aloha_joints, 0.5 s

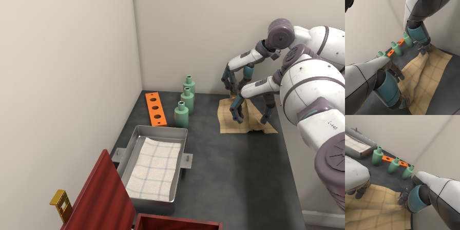R joints 21 38 4 100 35 -71 7, 660 -488 70, 0 1 -100, 100 -5 0, 0, tips 7 59 149, 26 60 154, 5 81 153. L joints 68 -8 -86 79 18 -88 85, 593 -352 49, -1 0 -100, -100 0 1, 54, tips 21 -21 153, 30 -95 155, 6 -96 155. Torso joints 539. Base. Camera 590 493 622, 27 -78 -57, -95 -30 -3
[1.190, -0.143, -1.499, 1.373, 0.306, -1.538, 1.490, 0.46, 0.021, -0.021, 0.153, 0.030, -0.095, 0.155, 0.006, -0.096, 0.155, 0.370, 0.664, 0.064, 1.746, 0.618, -1.242, 0.118, 0.00, 0.007, 0.059, 0.149, 0.026, 0.060, 0.154, 0.005, 0.081, 0.153, 0.539, 0.000, 0.000, 0.000]

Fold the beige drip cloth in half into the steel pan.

[1.175, -0.163, -1.496, 1.367, 0.279, -1.598, 1.547, 0.52, 0.021, -0.017, 0.153, 0.030, -0.098, 0.155, 0.006, -0.099, 0.155, 0.370, 0.664, 0.064, 1.746, 0.618, -1.241, 0.118, 0.00, 0.023, 0.075, 0.144, 0.029, 0.046, 0.148, 0.006, 0.075, 0.151, 0.539, 0.000, 0.000, 0.000]
